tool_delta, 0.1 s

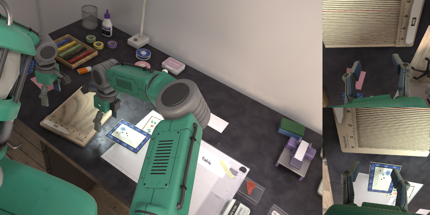R -85 804 724, 0 100 -1, 57 1 82, 76. L -302 809 832, 0 100 0, -25 0 -97, 76. Camera 862, 10 70 71, 99 -14 0

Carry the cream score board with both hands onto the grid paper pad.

R506503522499500484500 L498498518500500518500
